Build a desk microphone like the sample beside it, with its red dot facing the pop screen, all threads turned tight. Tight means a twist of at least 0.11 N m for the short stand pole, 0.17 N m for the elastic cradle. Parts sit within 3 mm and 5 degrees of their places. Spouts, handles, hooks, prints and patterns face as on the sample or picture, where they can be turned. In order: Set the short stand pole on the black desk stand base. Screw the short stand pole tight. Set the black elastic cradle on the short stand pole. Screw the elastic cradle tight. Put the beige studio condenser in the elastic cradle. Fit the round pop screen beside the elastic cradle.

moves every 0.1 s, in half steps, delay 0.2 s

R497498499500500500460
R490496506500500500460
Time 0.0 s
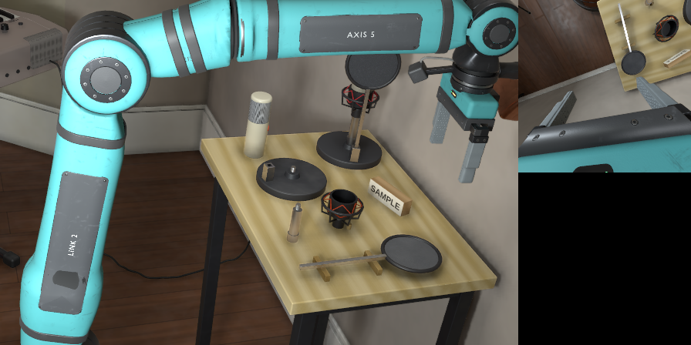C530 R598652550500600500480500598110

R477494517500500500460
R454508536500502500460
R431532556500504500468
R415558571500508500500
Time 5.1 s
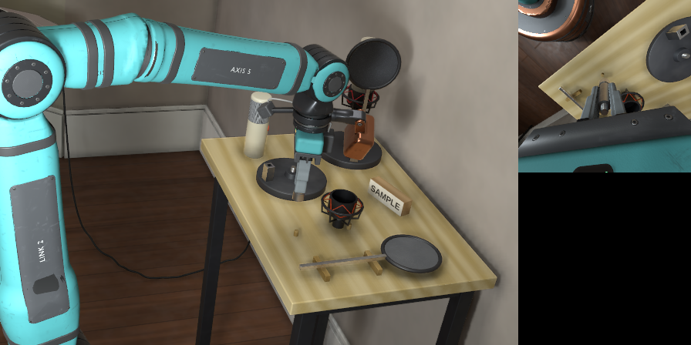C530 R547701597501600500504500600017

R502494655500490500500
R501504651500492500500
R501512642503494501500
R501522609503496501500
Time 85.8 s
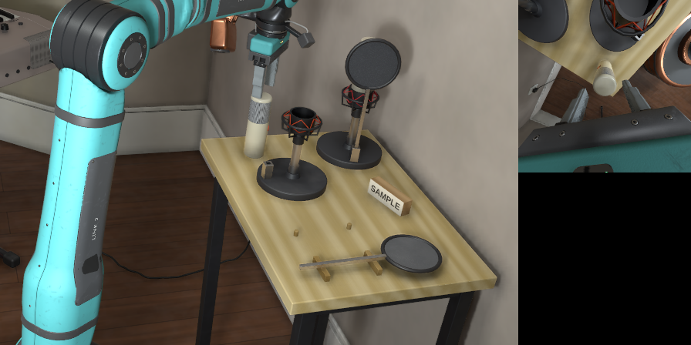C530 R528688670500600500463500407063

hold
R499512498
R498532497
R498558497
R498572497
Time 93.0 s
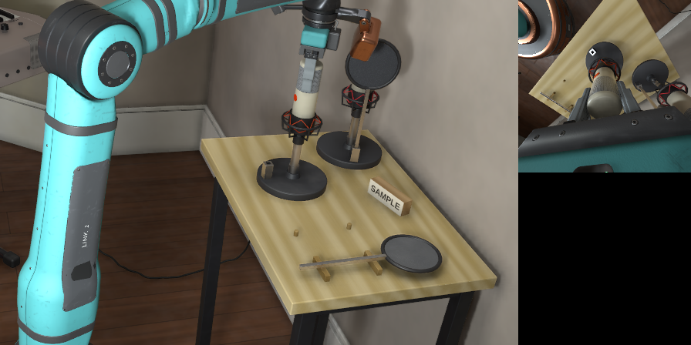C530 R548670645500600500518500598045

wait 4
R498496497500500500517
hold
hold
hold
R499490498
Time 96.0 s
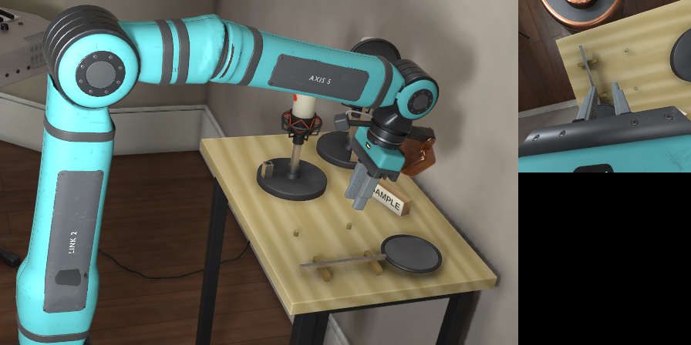C530 R570700581474596492469500595026

R495556463495498508500
R496528483
hold
hold
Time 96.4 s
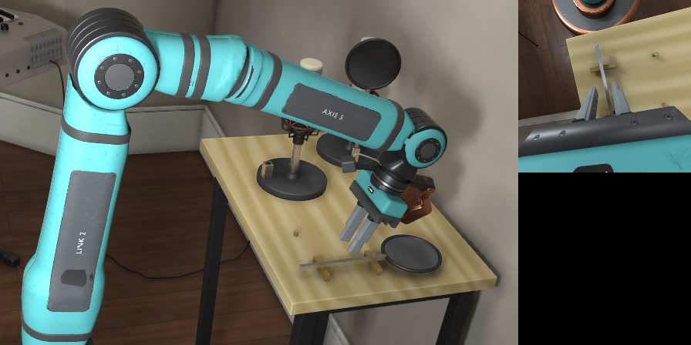C530 R570713572465593488466500594026

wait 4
R498498501
hold
hold
hold
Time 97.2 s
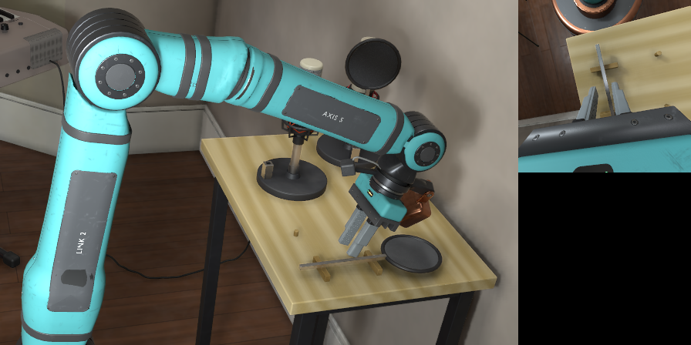C530 R570715571465593487466500594026

R498510501
R498524501
R498536501
R497540499
R497534499
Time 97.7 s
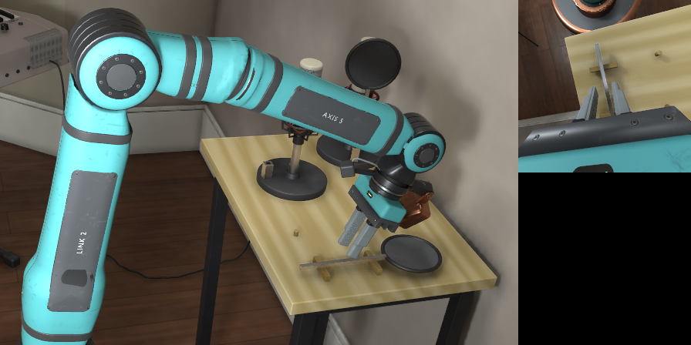C530 R570716571465593487466500594026

R499526498
R500514500
hold
R497500499
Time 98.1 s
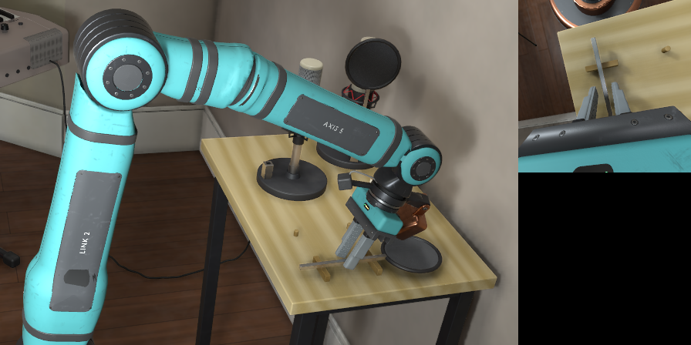C530 R570722572465593487466500594026

R497498499500500500474
hold
hold
hold
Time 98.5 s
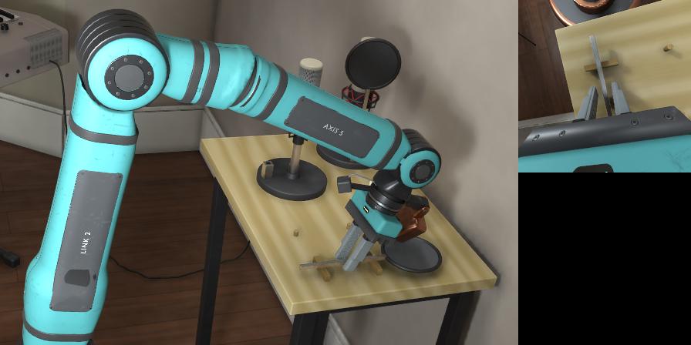C530 R570723572465593487466500594025

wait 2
R499478498
R494456502501500497500
R475432521504500488500
R454420543508500476500
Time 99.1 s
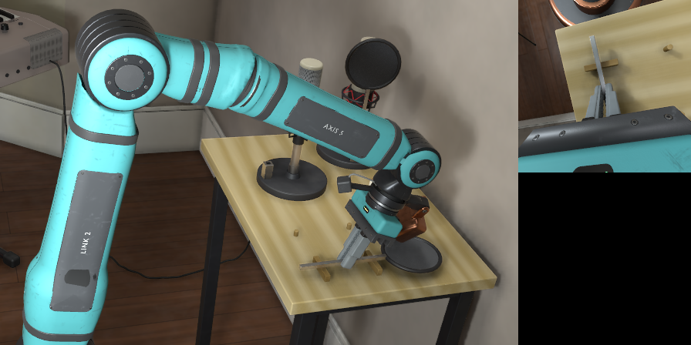C530 R570723572465593487466500594007

R438424563514500463500
R436436571518500453500
R444452572520500449500
R453460571520502447500
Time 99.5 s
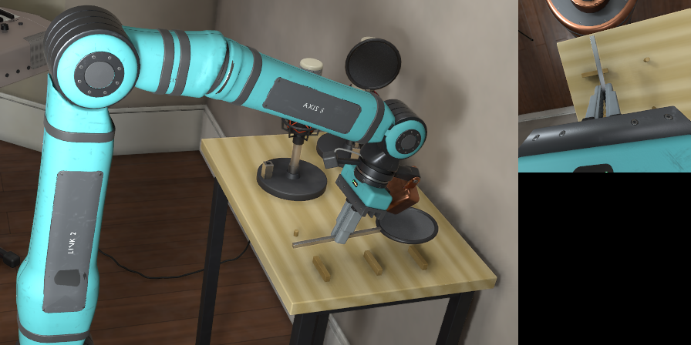C530 R564711577475596490466501594007

R459464569520502447500
R462466567521502444500
R465466565521500444500
R467468564521500444500
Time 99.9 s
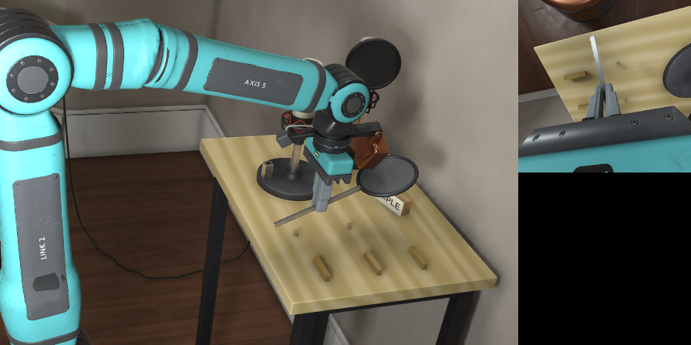C530 R555704589505600501466501594007

R470468564522500446500
R473468565519500445500
R473468565519500445500
R472466568519500445500
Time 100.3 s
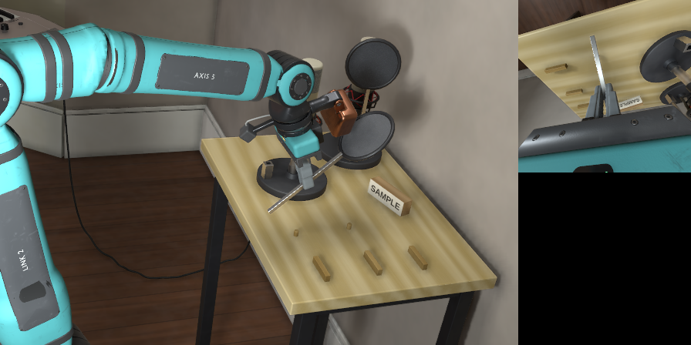C530 R550699600536593512467501594007

R470466572519500445500
R469464577519500445500
R465464586519500445500
R463462595520500447500
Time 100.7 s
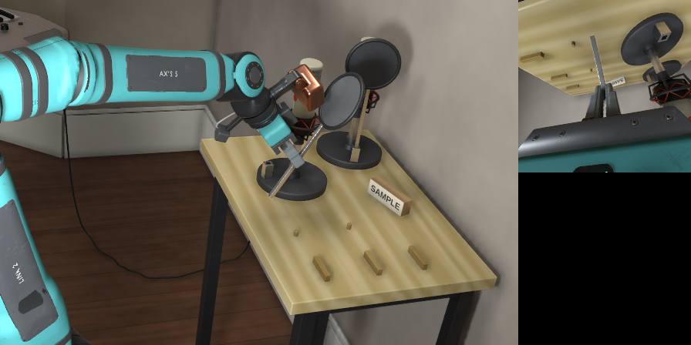C530 R546694611563575521468501595007

R461464610518500450500
R461470617515500457500
R469486600511498469500
R479504571
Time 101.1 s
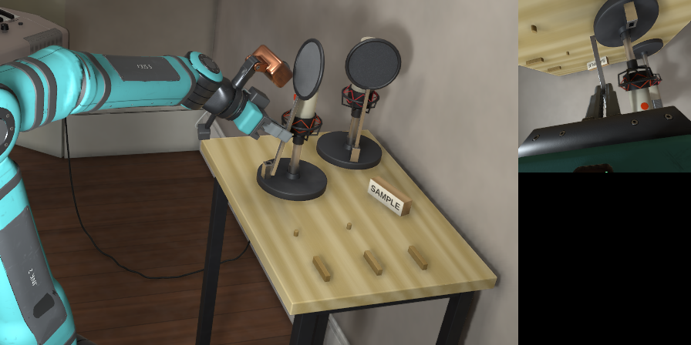C530 R540688626582550527469501595007

R489510535
R494506513502500499500
hold
hold
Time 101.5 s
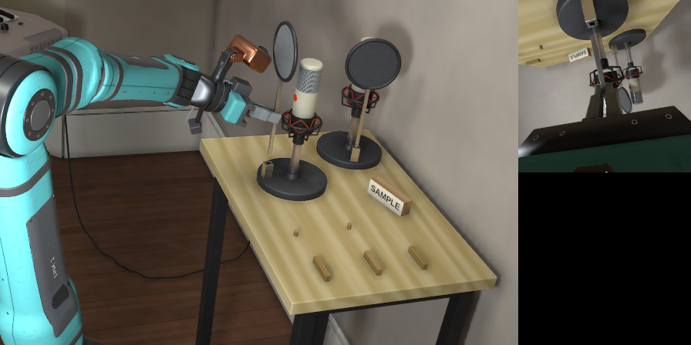C530 R535687640588537530468500595007

hold
R501508497
R502518496502498499500
R502528499
R501530497
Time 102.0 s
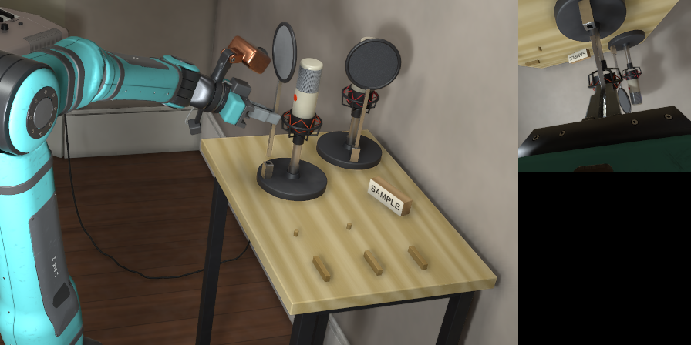C530 R535688640588537530468500595007

R499530498
R499530498
R499528498
R499530498
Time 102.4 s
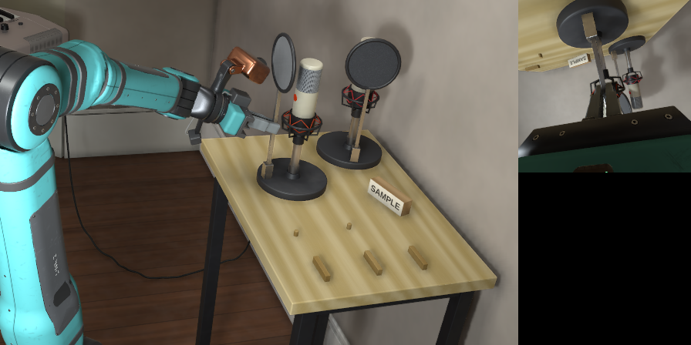C530 R536694640588536531467500594007

R499530498
R497526499
R497518499
hold
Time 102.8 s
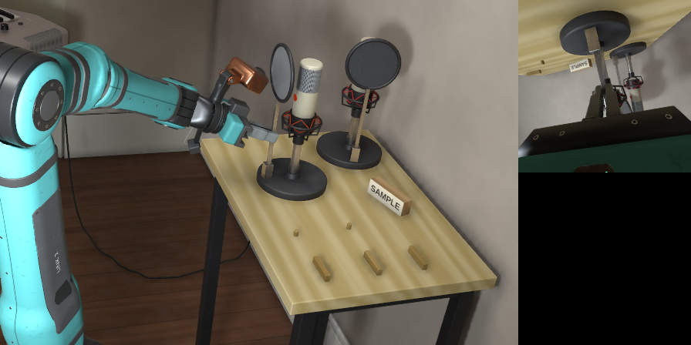C530 R536699640588536531467500594007

hold
R499500498
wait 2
R499498498
hold
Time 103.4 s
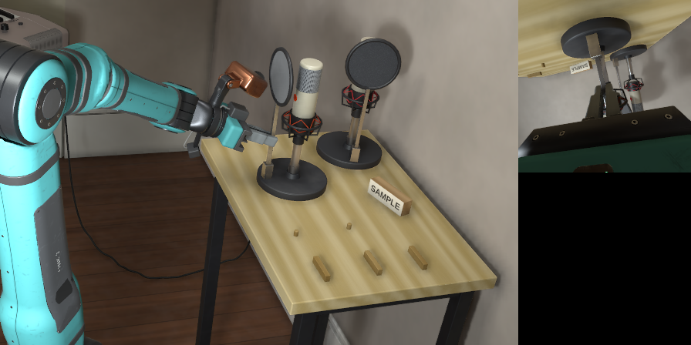C530 R536701640588536531467499594007

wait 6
R499498498500500500510
hold
hold
hold
hold
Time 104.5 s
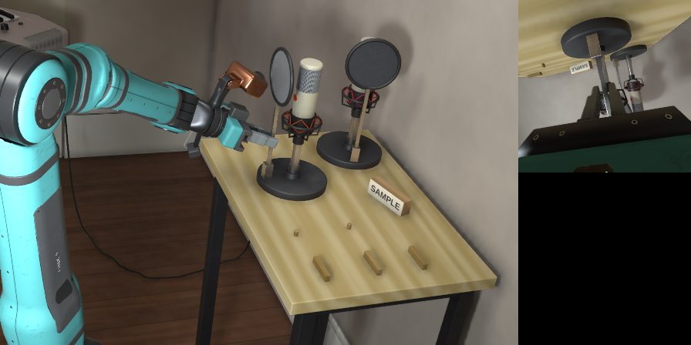C530 R536701640588536531467499594017

hold
hold
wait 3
R497498499500500500483
hold
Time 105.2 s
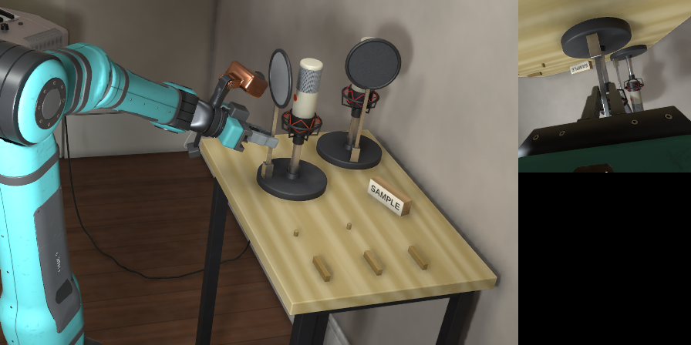C530 R536701640588536531467499594017

hold
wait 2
R500498500499500503500
R503500501
R503502501498500504500
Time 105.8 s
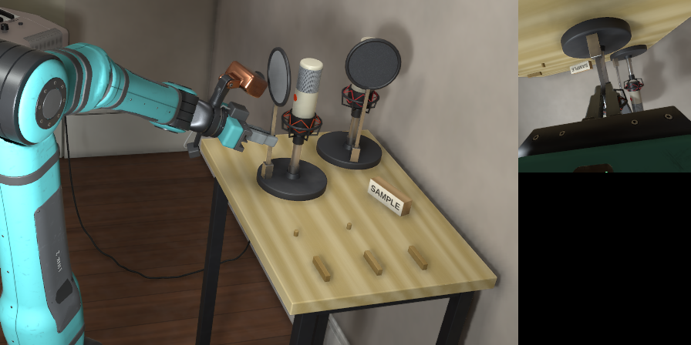C530 R536701640588536531467500594007

R502504499
hold
R499504498500500500510
hold
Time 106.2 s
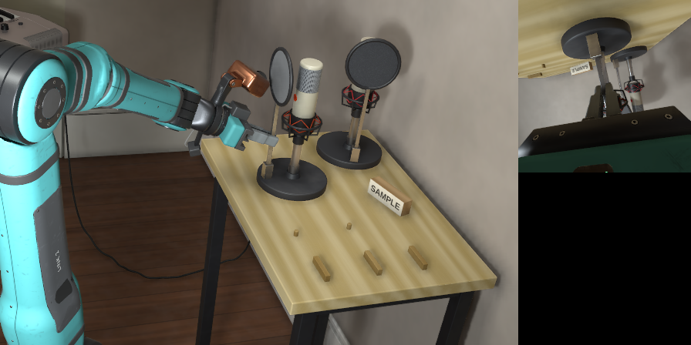C530 R536701640587538530467500594007

hold
hold
hold
hold
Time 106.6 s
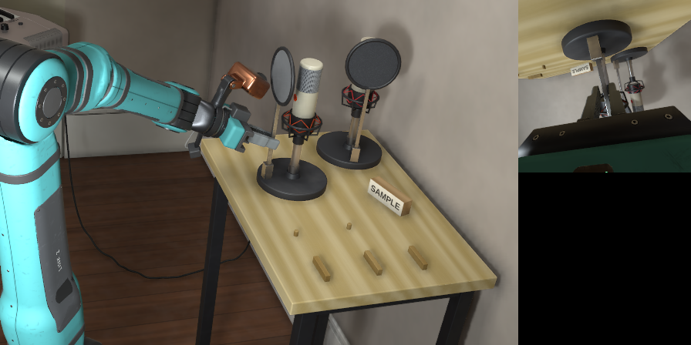C530 R536702640587538530467500595017

hold
R499496498
R499494498
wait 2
R497496499
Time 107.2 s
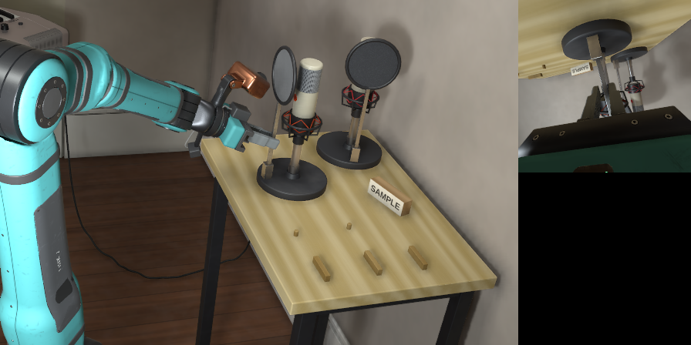C530 R536701640587538530467500595017

hold
hold
R499498498500500500483
hold
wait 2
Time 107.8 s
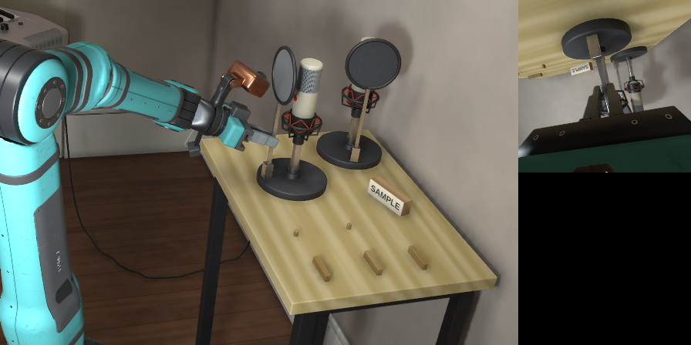C530 R536701640587538530467500595007

hold
R497498499501500497500
R494496499501500494500
R494498499503500493500
R495500496
R498502497
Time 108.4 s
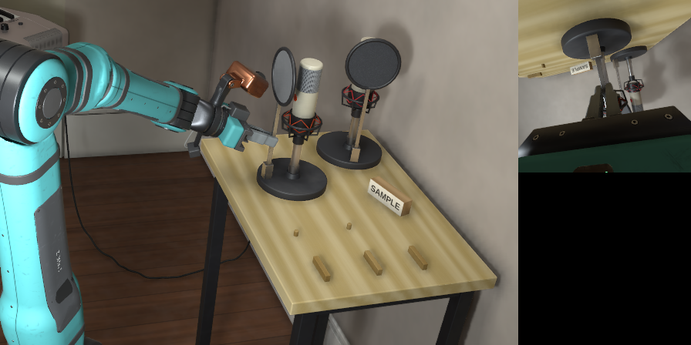C530 R536701640588537530467500594007

R499502498500500500510
R499502498
hold
hold
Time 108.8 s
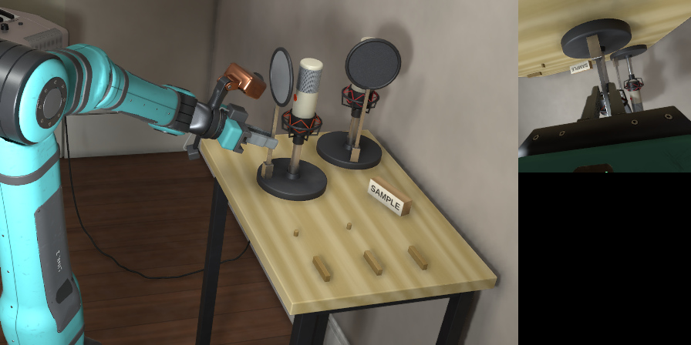C530 R536701640588535531467500594017

hold
R497496499
R497494499
hold
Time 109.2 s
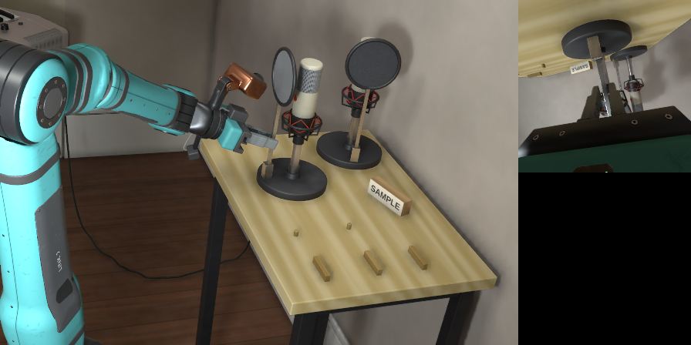C530 R536701640588536531467500594017

R499494498
hold
hold
hold
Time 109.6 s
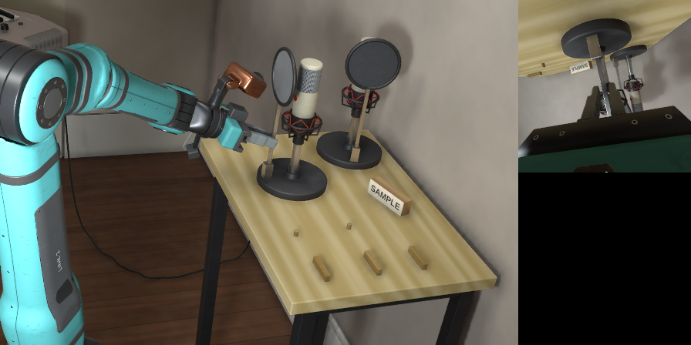C530 R535701640588536531467500594017

R499498498502500499483
hold
hold
hold
hold
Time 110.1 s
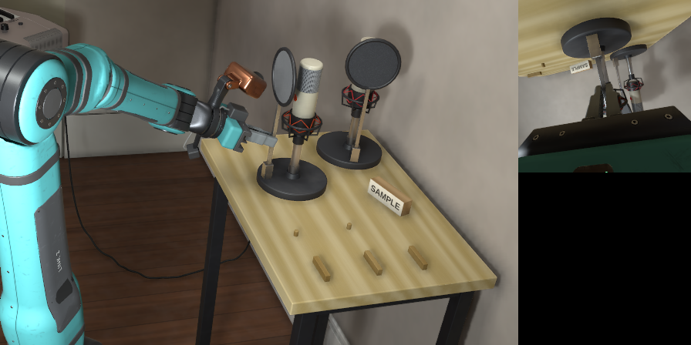C530 R536701640588535531467499594007

R496498498501500497500
R494498499501500494500
R494500499
R497502499
hold
R499504498500500500510
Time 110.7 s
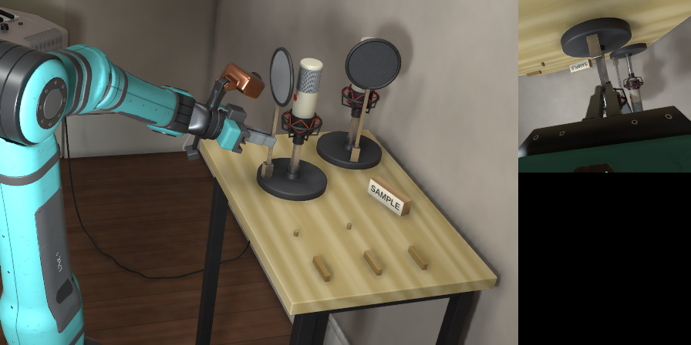C530 R535701640589533531467500594007

hold
hold
hold
R497496499
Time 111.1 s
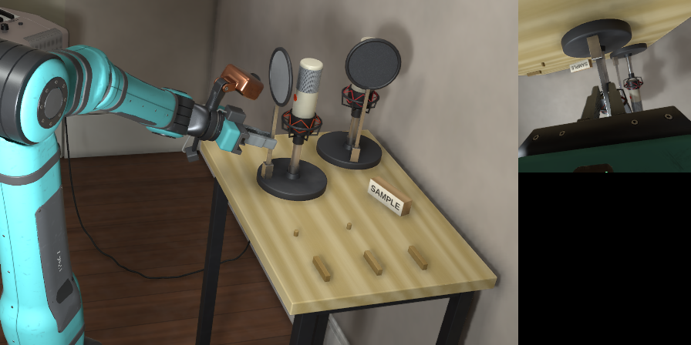C530 R535702640589533531467500594017

hold
hold
R499494498
R499492498
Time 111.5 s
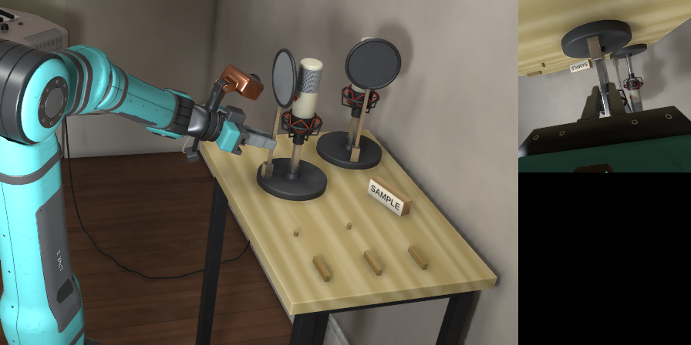C530 R535702640589533531467500595017

hold
hold
hold
hold
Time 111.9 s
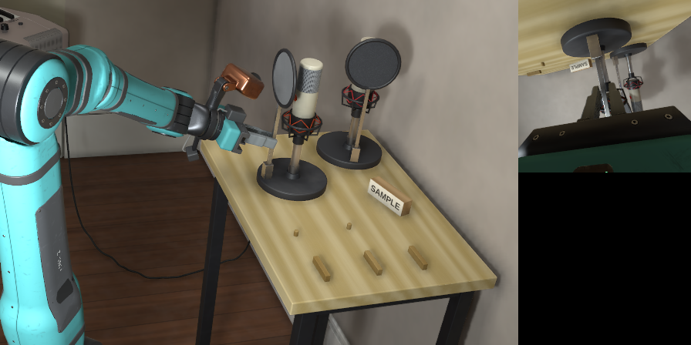C530 R535701640589533531467500595017

R497498502
R496498505
hold
R498498504
hold
R497496502
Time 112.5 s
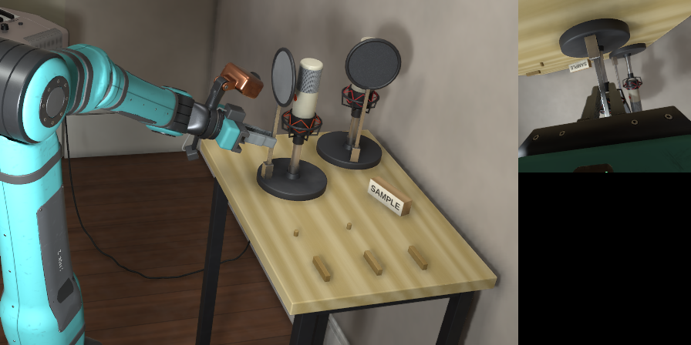C530 R535701641589533531467500595017

hold
hold
R499498498
hold
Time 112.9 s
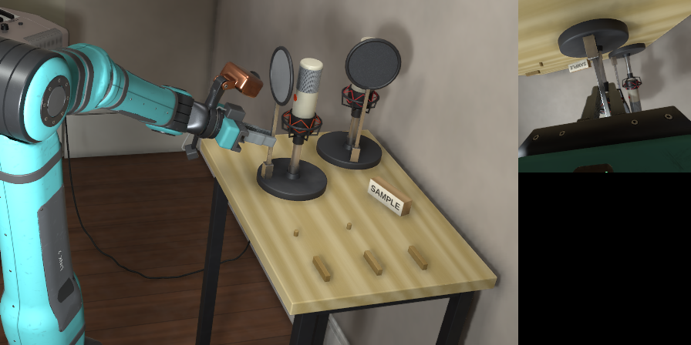C530 R535701641589533531467500595017

hold
R500498496
R500498493
R501498490
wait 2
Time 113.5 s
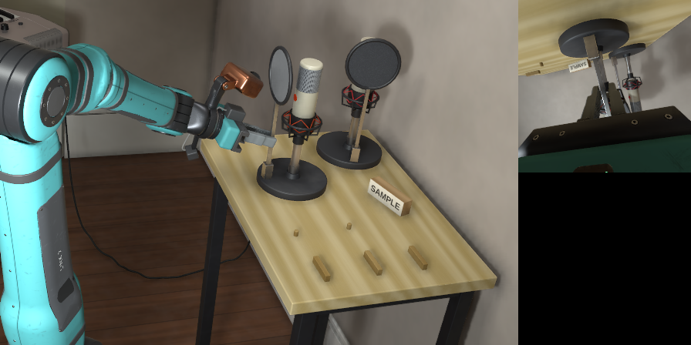C530 R535701641589533531467500595017

hold
hold
R487492494500500500540
R475488490500500500540
R455480481500500500535
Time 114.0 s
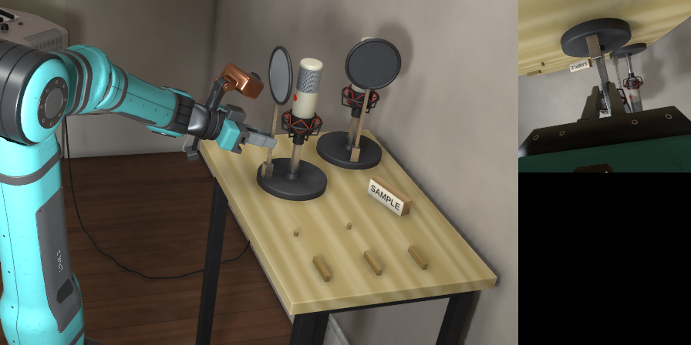C530 R535701640589533531467500595017

R441476478
R432472475
R430472476
R439476479
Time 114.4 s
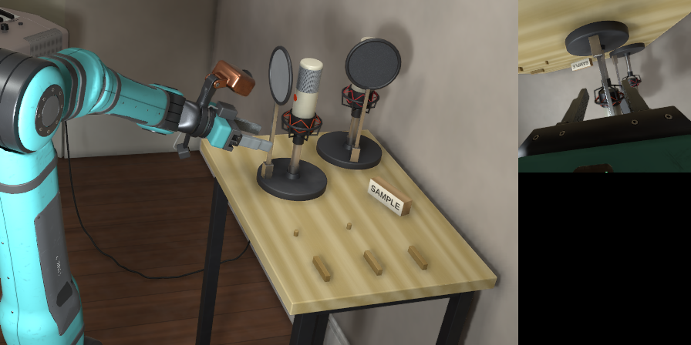C530 R531699639589533531467500595060

R451482484
R472490489
hold
hold
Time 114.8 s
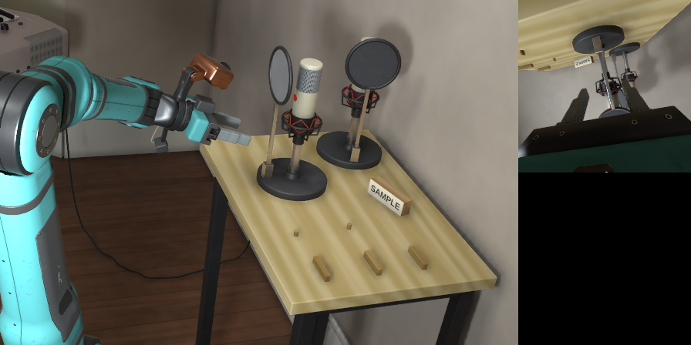C530 R519695634589533531467500594060

hold
R515504505499500503460
R535510513499500503460
R562520522499500503460
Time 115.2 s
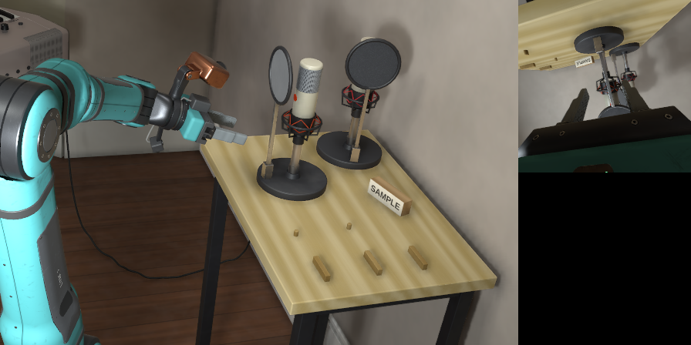C530 R517694634589533531467500595060

R577528527499500503480
R574526524499500503500
R560520519499500503500
R542512514
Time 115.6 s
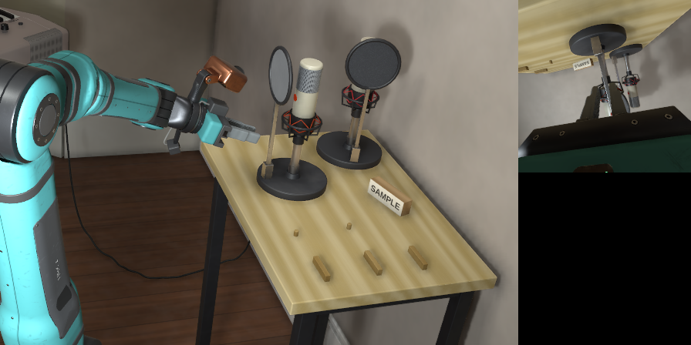C530 R528698638589535531467500595019

R527508509
R517504504500500500500
hold
R502498499
